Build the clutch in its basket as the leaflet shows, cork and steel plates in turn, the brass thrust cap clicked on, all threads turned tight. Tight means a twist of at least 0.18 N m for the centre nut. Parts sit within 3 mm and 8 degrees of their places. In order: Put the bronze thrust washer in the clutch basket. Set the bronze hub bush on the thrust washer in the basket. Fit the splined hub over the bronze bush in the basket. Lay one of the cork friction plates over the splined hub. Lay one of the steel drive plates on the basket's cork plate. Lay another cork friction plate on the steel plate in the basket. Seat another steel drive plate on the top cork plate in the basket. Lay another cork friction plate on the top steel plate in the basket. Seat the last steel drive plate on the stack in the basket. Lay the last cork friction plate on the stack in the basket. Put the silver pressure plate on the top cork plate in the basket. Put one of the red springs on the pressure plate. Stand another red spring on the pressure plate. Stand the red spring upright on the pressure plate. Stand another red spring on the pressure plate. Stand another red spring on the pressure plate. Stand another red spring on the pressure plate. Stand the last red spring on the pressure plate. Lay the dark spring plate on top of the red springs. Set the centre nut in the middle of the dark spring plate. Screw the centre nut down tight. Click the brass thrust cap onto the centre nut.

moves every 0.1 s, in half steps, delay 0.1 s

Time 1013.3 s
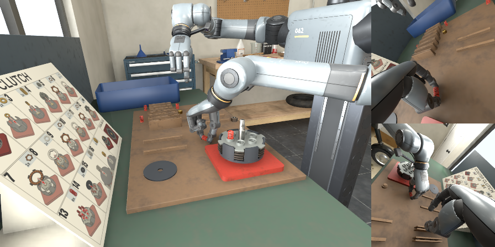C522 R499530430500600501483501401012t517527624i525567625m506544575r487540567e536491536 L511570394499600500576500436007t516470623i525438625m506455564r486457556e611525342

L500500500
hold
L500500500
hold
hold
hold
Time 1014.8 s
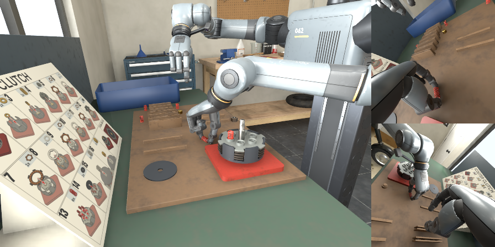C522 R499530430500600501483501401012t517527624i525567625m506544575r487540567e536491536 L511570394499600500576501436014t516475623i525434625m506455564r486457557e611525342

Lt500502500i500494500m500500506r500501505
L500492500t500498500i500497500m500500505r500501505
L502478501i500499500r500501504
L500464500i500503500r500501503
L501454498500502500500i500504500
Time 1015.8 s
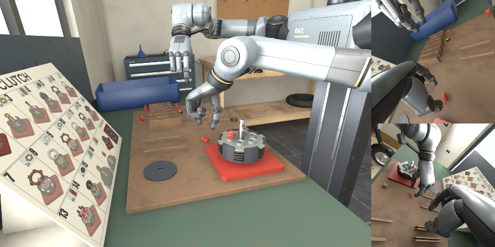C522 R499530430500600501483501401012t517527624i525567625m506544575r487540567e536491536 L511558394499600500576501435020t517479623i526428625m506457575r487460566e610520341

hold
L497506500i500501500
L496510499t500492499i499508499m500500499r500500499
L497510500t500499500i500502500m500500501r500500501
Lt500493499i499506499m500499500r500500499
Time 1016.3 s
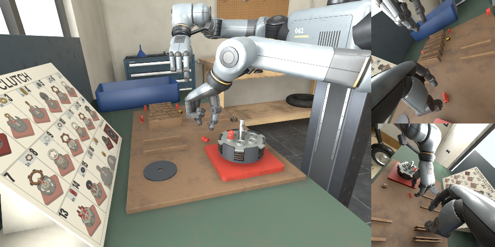C522 R499530430500600501483501401012t517527624i525567625m506544575r487540567e536491536 L511559394499600500576501435015t517476623i525432624m506456574r487460566e610520341

Lt502482496i499516495m500500497r500500498
L500498500t500497500i500503500m500500499r500500499
Lt500506501i501494502m500500501r500500501
Lt499511502
hold
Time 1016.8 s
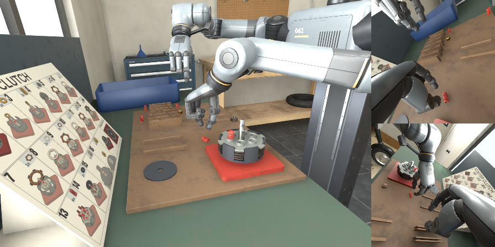C522 R499530430500600501483501401012t517527624i525567625m506544575r487540567e536491536 L511559394499600500576501435010t517472623i525435625m506456574r487460566e610521342

hold
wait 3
L502510501
L502522501
L502528501
L501526498
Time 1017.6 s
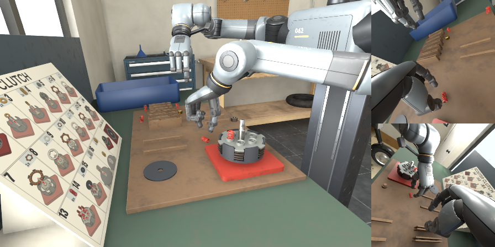C522 R499530430500600501483501401012t517527624i525567625m506544575r487540567e536491536 L511561394499600500576501435015t517476623i525432625m506456575r487460566e610522342

L501526498
L500522500500498497500
L500514500
L500504500500500500500
hold
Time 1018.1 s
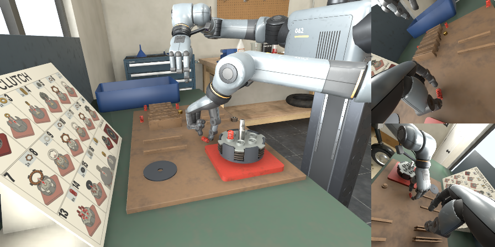C522 R499530430500600501483501401012t517527624i525567625m506544575r487540567e536491536 L511567394501600500576500435015t517476623i525432625m506456575r487460566e610524343

hold
hold
L500504500
L501508498
L501510498
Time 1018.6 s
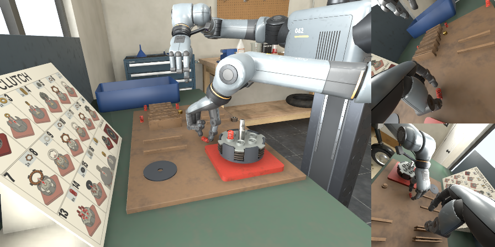C522 R499530430500600501483501401012t517527624i525567625m506544575r487540567e536491536 L511568394500600500576500435015t517476623i525432625m506456575r487460566e610524343

L501510498
L500512500
L500510500499500502500
L500500500500500500500
hold
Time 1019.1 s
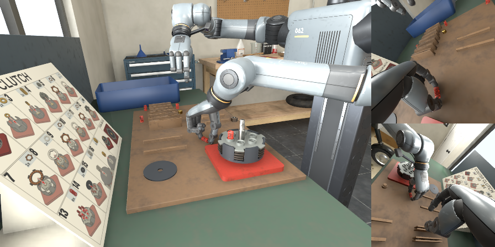C522 R499530430500600501483501401012t517527624i525567625m506544575r487540567e536491536 L511570394499600500576500435015t517476623i525432625m506456575r487460566e611525343

Li500499500
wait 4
Lt500496500i500505500
L500500500499500502500
Lt500496500i500505500
Lt500496500i500506500
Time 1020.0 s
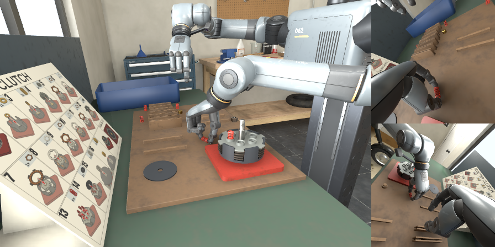C522 R499530430500600501483501401012t517527624i525567625m506544575r487540567e536491536 L511570393500600500576500435011t517473623i525435625m506456575r487460566e611525343

Lt500501500i500502499
Lt500497499i499506498m500500499r500500499
Lt501492498i499509497m500500497r500500497
Lt501491498
Lt501491498m500500497r500500497
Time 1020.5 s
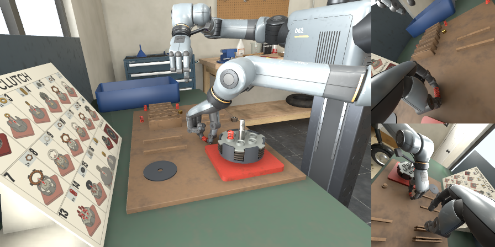C522 R499530430500600501483501401012t517527624i525567625m506544575r487540567e536491536 L511570393499600500576500435009t516472623i525438625m506456574r487460565e611525343

Lm500500497r500500497
Lm500500497
Lt502492498i499507498m500500497r500500497
Lm500500497r500500497
L502488501
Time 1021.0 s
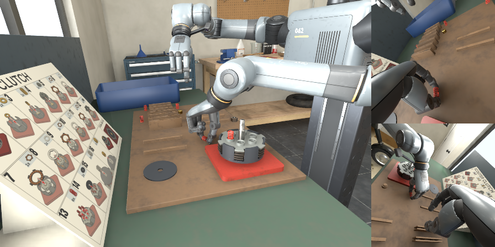C522 R499530430500600501483501401012t517527624i525567625m506544575r487540567e536491536 L511570393499600500576500435007t516471623i525438625m506456569r487460561e611525343

L502468501m500500497r500499498
L500462500
L500472500m500500497r500499498
L502494501
L500518500
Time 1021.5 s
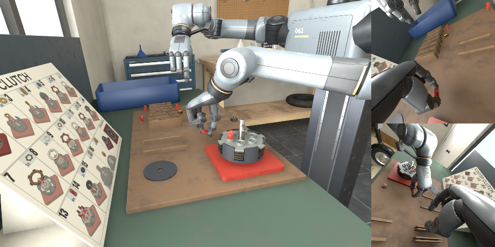C522 R499530430500600501483501401012t517527624i525567625m506544575r487540567e536491536 L511564394499600500576500435007t516471623i525438625m506456565r487459558e611523342

L500524500m500499499r500499499
L500514500
hold
hold
hold
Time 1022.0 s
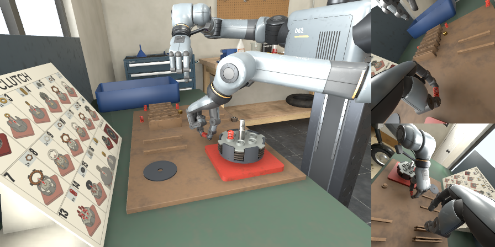C522 R499530430500600501483501401012t517527624i525567625m506544575r487540567e536491536 L511567394499600500576500435008t516471623i525438625m506455563r486458556e611524342

L501502498
L501506498
L500508500
L500508500
L500508500
L502510501
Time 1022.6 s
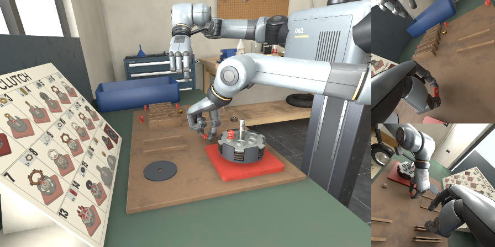C522 R499530430500600501483501401012t517527624i525567625m506544575r487540567e536491536 L511568393499600500576500435008t516471623i525438625m506455563r486458556e611525343

L502510501
L500508500
L500500500
hold
hold
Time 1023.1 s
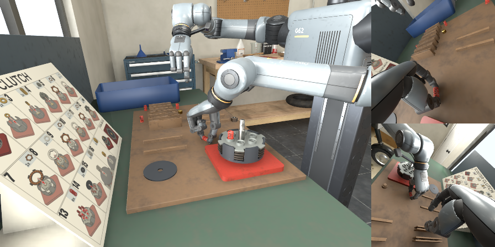C522 R499530430500600501483501401012t517527624i525567625m506544575r487540567e536491536 L511570394499600500576500435008t516471623i525438625m506455563r486458556e611526343

hold
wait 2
Lt502494499i499506498
Lt501498500i500502500
Lt500501500i500499500
Lt500501500i500498500
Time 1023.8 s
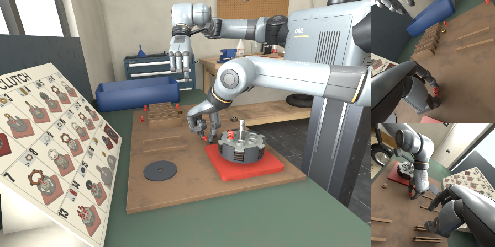C522 R499530430500600501483501401012t517527624i525567625m506544575r487540567e536491536 L511570394499600500576500435008t516471623i525438625m506455563r486458556e611525343

Lt500501500i500497500
L500500500t500502500i500497500
Lt500506500i501492500m500501502r500501502
Lt500507500i501490500m500501506r500501505
Lt501504500i501491500r500502508
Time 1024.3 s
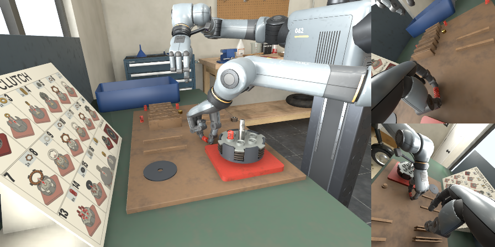C522 R499530430500600501483501401012t517527624i525567625m506544575r487540567e536491536 L511570394499600500576500435014t516475623i525434625m506455563r486458556e611525343

Li500497500m500500506
L500498500i500501500m500500506r500501505
L500484500m500500505r500500503
L500468500
L500456500m500500502
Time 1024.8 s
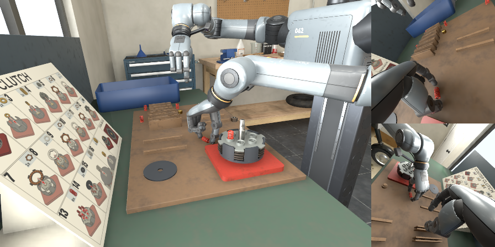C522 R499530429500600501483501401012t517527624i525567625m506544575r487540567e536491536 L511569394499600500576500435020t517479623i526428625m506456573r487460565e611525343

L500454500r500500501
L500458500
L500468500
L503484500
hold
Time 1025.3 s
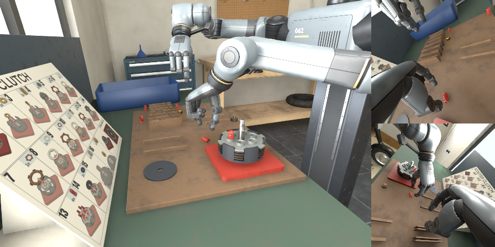C522 R499530430500600501483501401012t517527624i525567625m506544575r487540567e536491536 L511558394499600500576500435020t517479623i526428625m506456575r487460567e610521342

L500500500
hold
Lt500498500i500501500
L499506502t500497500i500502500
L499510502t501486497i499513497m500500498r500500498
L499508502t500500501i500501500m500501500r500500499
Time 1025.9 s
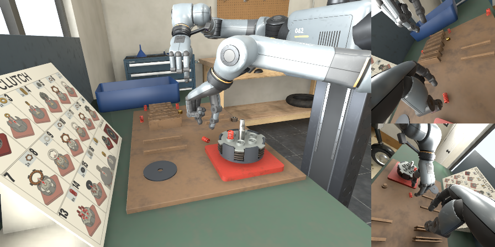C522 R499530430500600501483501401012t517527624i525567625m506544575r487540567e536491536 L511558394499600500576500435017t517477623i526430624m506456575r487460567e610521342

Lt501489498i499510498m500500498r500500499
Lt499505502i500495502m500500501r500500501
hold
L501502498t499507501
L501512498t500503500
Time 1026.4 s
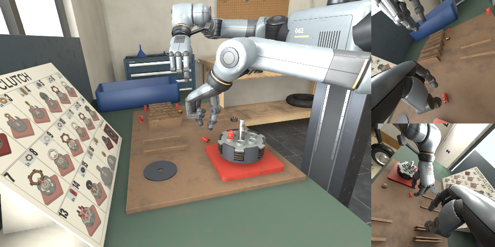C522 R499530430500600501483501401012t517527624i525567625m506544575r487540567e536491536 L511559394499600500576500435013t517474624i525433625m506456575r487460566e610521342

L500522500501500498500
L500526500
L501526498
L501524498
L500522500
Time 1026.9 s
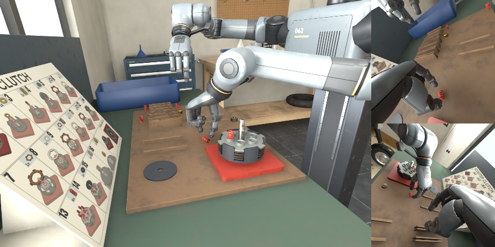C522 R499530430500600501483501401012t517527624i525567625m506544575r487540567e536491536 L511565393500600500576500435015t517476624i525432625m506456575r487460567e611523342

L500514500
hold
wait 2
L502502501
L500506500
L501510498
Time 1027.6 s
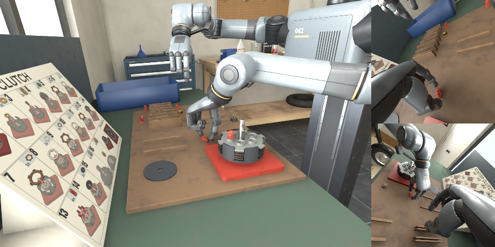C522 R499530430500600501483501401012t517527624i525567625m506544575r487540567e536491536 L511568394500600500576500435015t517476624i525432625m506456575r487460567e611525343

L501510498
L500510500500502503500
L500510500
L500508500
L500500500
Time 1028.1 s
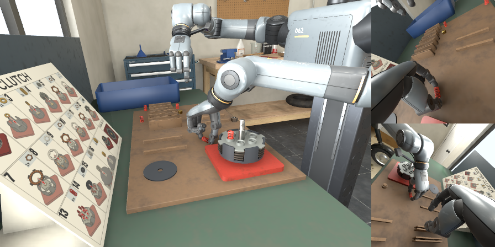C522 R499530430500600501483501401012t517527624i525567625m506544575r487540567e536491536 L511570393499600500576501435015t517476624i525432625m506456575r487460567e612526343

hold
hold
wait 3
Lt500496500i500503500
Lt500494500i500506500
hold
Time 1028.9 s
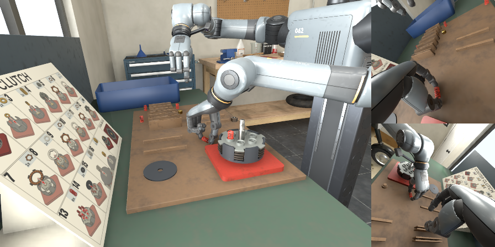C522 R499530430500600501483501401012t517527624i525567625m506544575r487540567e536491536 L511570393499600500576501435015t517476624i525432625m506456575r487460567e611526343

Lt500495500i499506500
Lt500497499i500503499
Lt501493498i500506498m500500498r500500498
Lt501490497i499509496m500500497r500500497
Li499508497
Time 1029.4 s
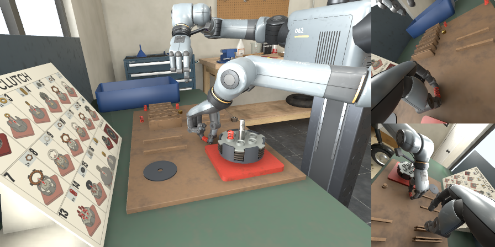C522 R499530430500600501483501401012t517527624i525567625m506544575r487540567e536491536 L511570393499600500576501435008t517472624i525437625m506456575r487460566e611526343

Lt501491498i499508498m500500497r500500497
Lm500500497r500500497
Lt502492498m500500497
L502496501i499509497m500500497r500500497
L502480501
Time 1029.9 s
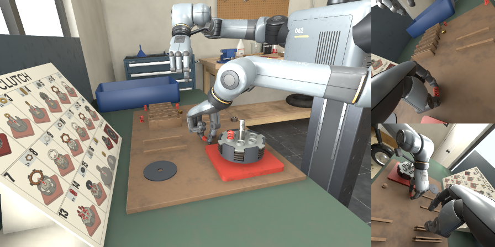C522 R499530430500600501483501401012t517527624i525567625m506544575r487540567e536491536 L511570393499600500576501435007t516470623i525438625m506456570r487460561e612526343

L500464500m500500497r500499497
L500466500
L500478500m500500497r500499498
L500504500
L499522502
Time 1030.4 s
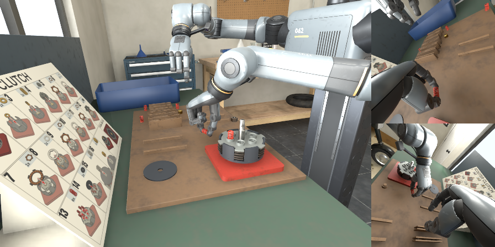C522 R499530430500600501483501401012t517527624i525567625m506544575r487540567e536491536 L511563394499600500576501435007t516470623i525438625m506456566r487459558e611524342

L500522500i499508498m500499499r500499499
L500508500
hold
hold
L500500500
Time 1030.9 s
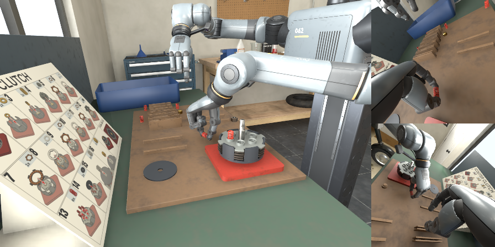C522 R499530430500600501483501401012t517527624i525567625m506544575r487540567e536491536 L511567394499600500576501435007t516470623i525438625m506455564r486458556e611525343

L500504500
L500508500
L500510500
L500510500
L500508500
L500508500
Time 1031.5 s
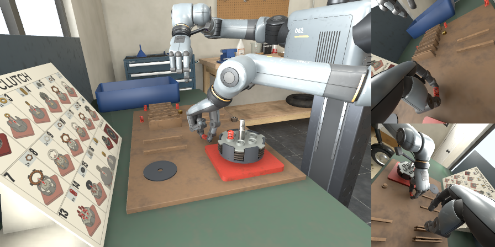C522 R499530430500600501483501401012t517527624i525567625m506544575r487540567e536491536 L511569394499600500576501435007t516470623i525438625m506455564r486458556e611526343

L500510500
L500508500
L500500500
hold
L500500500
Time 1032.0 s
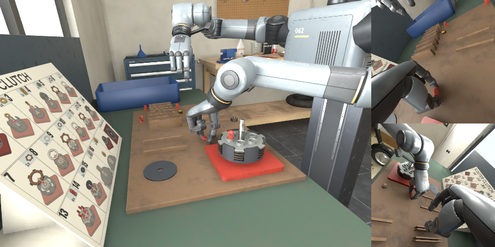C522 R499530430500600501483501401012t517527624i525567625m506544575r487540567e536491536 L511570394499600500576501435007t516471623i525438625m506455564r486458556e611526343

hold
Lt503491498i499508497
hold
Lt502494499i499505498
Lt500499500i500501500
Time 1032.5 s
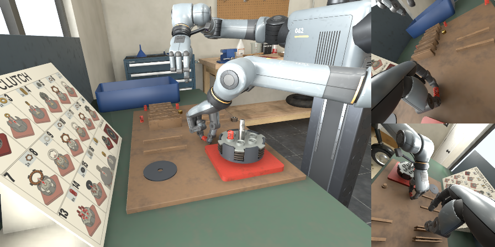C522 R499530430500600501483501401012t517527624i525567625m506544575r487540567e536491536 L511570394499600500576501435007t516471623i525438625m506455564r486458556e611526343

Lt499501500i500499500
Lt499502500i500499500
Lt500502500i500498500
Lt500503500i500498500
Lt501507500i501492500m500501503r500501502
